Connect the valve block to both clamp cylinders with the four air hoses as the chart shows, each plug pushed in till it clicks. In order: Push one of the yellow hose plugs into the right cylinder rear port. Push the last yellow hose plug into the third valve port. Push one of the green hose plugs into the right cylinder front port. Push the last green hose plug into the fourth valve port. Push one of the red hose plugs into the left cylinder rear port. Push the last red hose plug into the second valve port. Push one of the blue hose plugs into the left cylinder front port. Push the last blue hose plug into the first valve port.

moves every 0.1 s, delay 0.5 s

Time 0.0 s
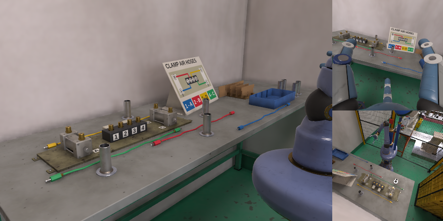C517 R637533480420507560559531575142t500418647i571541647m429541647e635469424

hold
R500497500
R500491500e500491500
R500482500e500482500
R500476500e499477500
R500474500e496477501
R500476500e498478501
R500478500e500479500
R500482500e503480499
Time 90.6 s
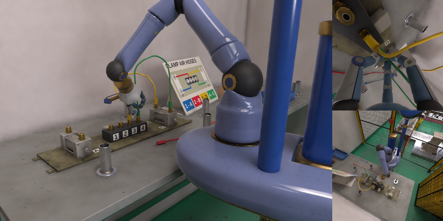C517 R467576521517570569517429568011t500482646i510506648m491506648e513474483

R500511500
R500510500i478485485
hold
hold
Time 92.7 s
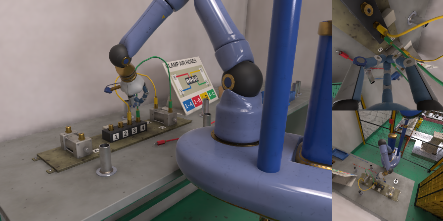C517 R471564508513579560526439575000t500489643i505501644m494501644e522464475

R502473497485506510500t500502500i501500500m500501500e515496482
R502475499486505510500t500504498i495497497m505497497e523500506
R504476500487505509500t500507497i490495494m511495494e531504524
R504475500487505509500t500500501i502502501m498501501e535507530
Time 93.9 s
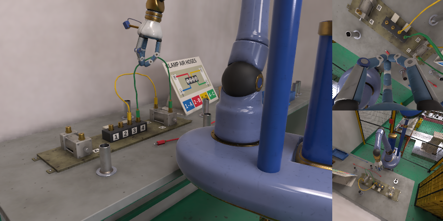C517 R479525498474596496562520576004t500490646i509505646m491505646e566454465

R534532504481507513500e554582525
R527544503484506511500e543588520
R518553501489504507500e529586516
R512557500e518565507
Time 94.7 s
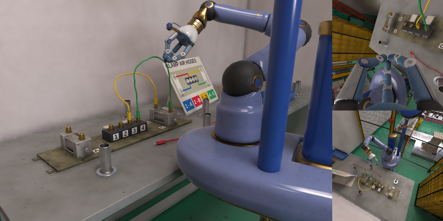C517 R501526499435565461555576535004t500490647i509505647m491505646e611502490

R498560497i505503500
R496560496t500492500i507504500m493504500
R494553496t500488500i511506500m489506500
R493543495t500484500i514508500m485509500
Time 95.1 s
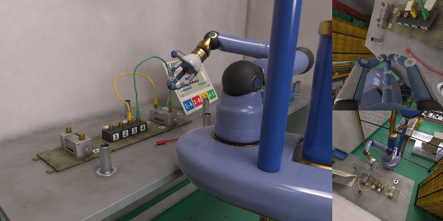C517 R504552499434563459554577533005t500490647i509505647m491505646e617525491

R493532495
R495521497501501499500i507504500
R497512499
R499505499
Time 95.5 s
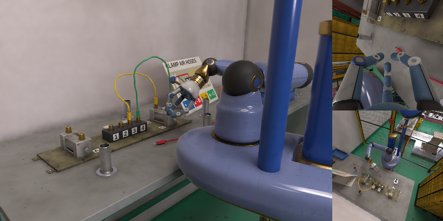C517 R502577497434563459554577533022t500480647i516509647m484509646e618538490

R500502499
hold
hold
R496504498t500501500i499499500m501500500
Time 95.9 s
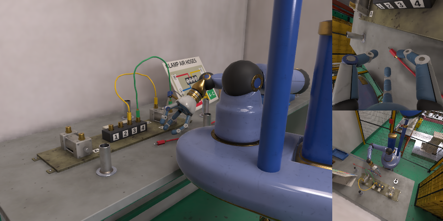C517 R500590496434564460555577533050t500467647i528516647m471517646e616544491

R493509496t500505500i495497500m504498500
R491515494500501500500
R491519494500502500500t500505500i495498500m504497500
R493519495t500505500i495498500m504497500e496510502
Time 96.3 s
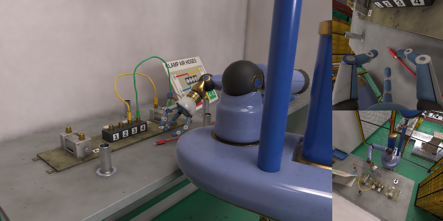C517 R500591496435564460555577533051t500466647i529517647m471517646e616544491

R495517497i497498500m504497500e497511501
R497513498t500501500m501499500e499508500
R499509499t500505498i494497497m506497498
R499510499t500509497i488497496m511497497
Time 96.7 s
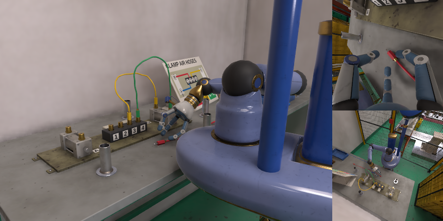C517 R497595494434564461555577533043t500471647i525514647m474516646e615546493

R498511499t500509497m511499497
Rt500510496i487499496m513499496
Rt500509496i489500496m511501496
R499505499t500509497i488500496m513501496
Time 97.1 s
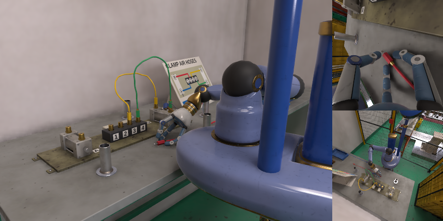C517 R495601493434564461555577532032t500474646i521508646m477509645e613550493

R499504499
R499498499
R499491500
R499485500i488499495m512499495
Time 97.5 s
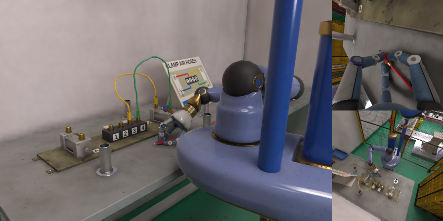C517 R495603493434564461555577533014t500484643i513500641m485501642e613551493

R500483499m510499496
R500489500
R500495500
Rm510499495
hold
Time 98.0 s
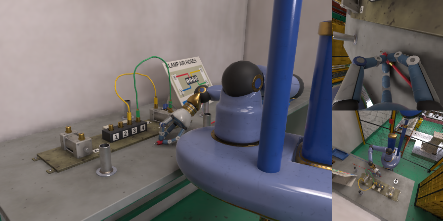C517 R495601493434564461555577533007t500491641i511501642m487503642e613550494

R500498500
R498487498
R495473494
R489462484502499499500m510498495e496476509
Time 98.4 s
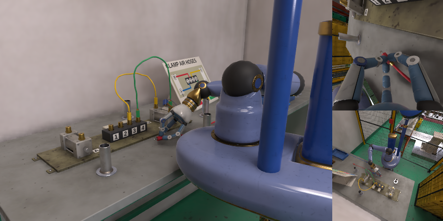C517 R495597492434564461555577533006t500491641i511502642m487503642e613547494

R482458475504498499500e488470515
R476461468509494498500e476459524
R473466464514490497500t500499500e462450529
R471472463517488496500
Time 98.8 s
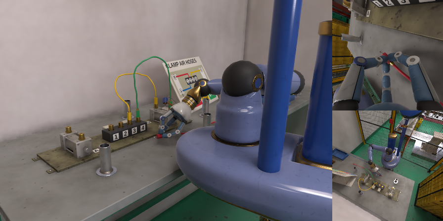C517 R494593492434564461555577533006t500491641i512502642m487503642e613546494

R471476463518488496500
R472479464518487496500
R472483465519487496500t500501500
R472485466519486496500
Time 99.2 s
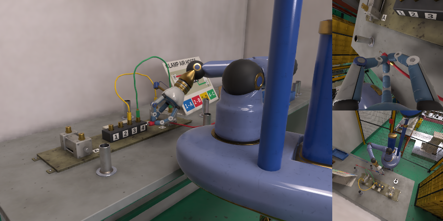C517 R486577481438570464555571543006t500491641i511502642m487503642e608532501

R472486466520486496500
R472487466520486496500
R472489467520487495500i489499494e431463471
R472490467520486495500i489499495
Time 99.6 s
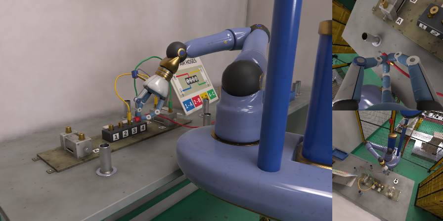C517 R474567466450583475549551570007t500491641i511502642m487503642e584506511

R471490467520486495500
R471491468520486495500
R470492469520486496500
R469492470521486496500
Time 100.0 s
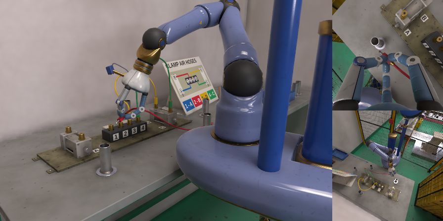C517 R462562452460591491535524590006t500491641i511502643m487503642e553483506

R467493472521486496500e449501455
R464494478520486495500e452510460
R461496487520486495500e457514464
R464499506520486496500e470514475
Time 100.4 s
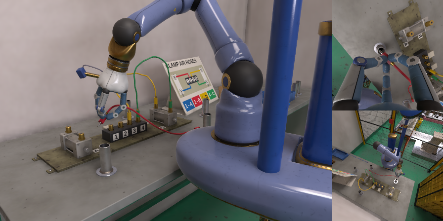C517 R450558439467594512517494598006t500491641i511503643m487503643e526472489

R470501526520486496500
R478504540519487496500
R484506547519487496500
R487508551518488496500
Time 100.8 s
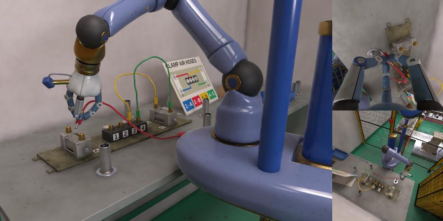C517 R435555429470589533495464593006t500491641i510503643m487503643e504472470

R487509554516489497500
R484511557510493498500e504508521
R482514555e503512525
R483518548e499515522
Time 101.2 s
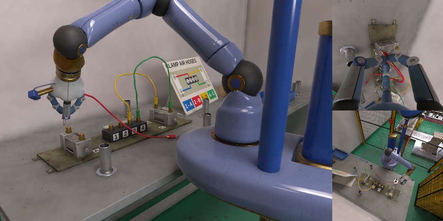C517 R423556441467580551475441577006t500491641i510503643m487503643e495476464

R486520535
R490519522
R495516513
R498511506
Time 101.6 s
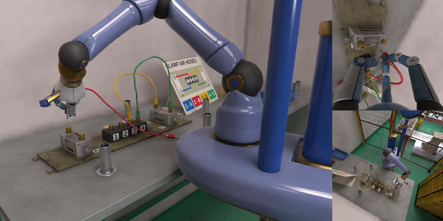C517 R416559463464571561464429561006t500491641i510503643m487503643e496478469

R500505503
hold
hold
R500500500
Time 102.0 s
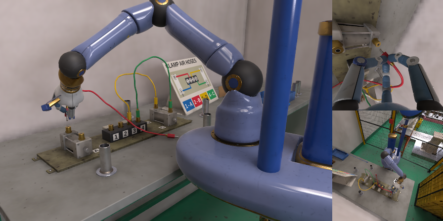C517 R411566476464570561464429560006t500491641i510503643m487503643e495484476

hold
hold
hold
R499501500505499499500
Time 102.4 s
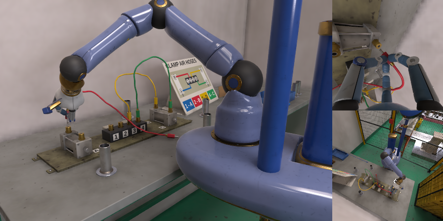C517 R410568477463570561464429560006t500491641i510503643m487503643e494485476

R499503499509499499500
R498504498511500499500
R498504499511500499500
R498504499511499499500
R499504499510499499500
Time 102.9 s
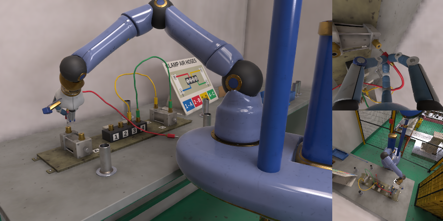C517 R410568477463570561464429560006t500491641i510504643m487503643e494485477

R500505500506500499500
R500506500m511499495
R500506500
R500506500i490497494
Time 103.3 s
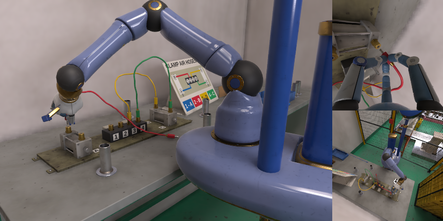C517 R410570477464562570462422550006t500491641i510504643m487502643e489488472

R500504500
hold
hold
hold
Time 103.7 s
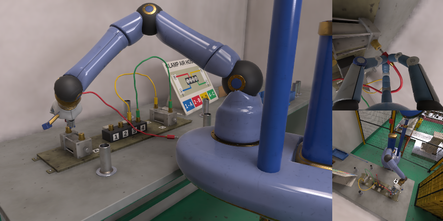C517 R409572477464556575461418542006t500491641i510504643m487502643e486491469

R500505500t500501499i489496493m512498494
R500509500t500502499
R500511500i488495493e496509502
R500510501e496509503
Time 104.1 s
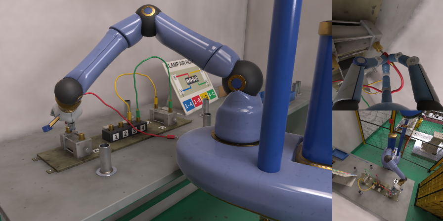C517 R409574477464556575461418542007t500491641i511504643m487503643e485492469

R500507501500500500500m513497493
Ri489494493m513496493
R499500500t500495502i495496496m508499496
R499495501499500500500t500487505i505502501m499504501
